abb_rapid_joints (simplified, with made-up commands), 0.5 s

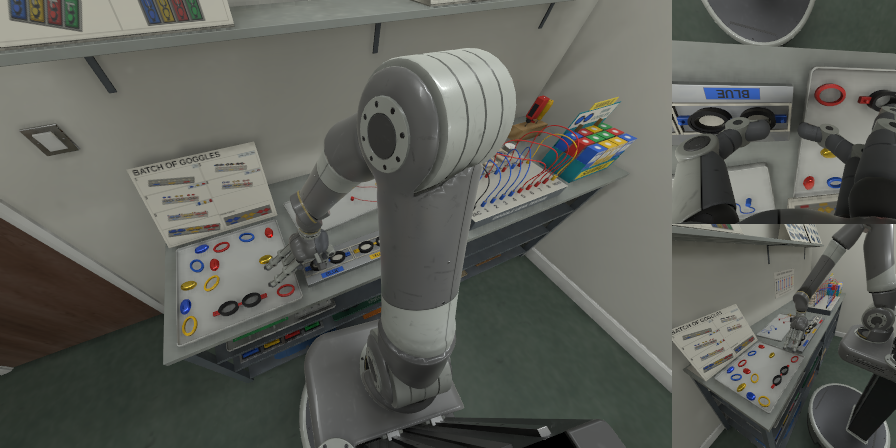R joints -1 14 17 135 -4 36 -95, 408 135 894, -2 11 -99, -15 98 11, 33, tips 0 -30 158, 30 123 159, 0 27 160, -30 123 159. Torso joints 730. Base. Camera 13 139 1593, 61 -15 -78, -24 -97 0
MoveAbsJ [-0.7,13.8,16.8,135.1,-4.3,35.6,-95.1], v10, fine, tool0;
g_MoveTo 33.3;
Set_thumb [0.0,-29.5,157.8];
Set_index [30.3,122.7,158.8];
Set_middle [0.0,27.1,159.8];
Set_ring [-30.3,122.7,158.8];
Set_torso [729.6];
Set_base [0.0,0.0,0.0];

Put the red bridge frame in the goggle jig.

MoveAbsJ [-15.8,16.8,19.1,131.1,-7.4,34.4,-74.3], v300, fine, tool0;
g_MoveTo 33.8;
Set_thumb [0.0,-29.9,157.9];
Set_index [30.3,124.9,156.8];
Set_middle [0.0,27.2,159.7];
Set_ring [-30.3,124.9,156.8];
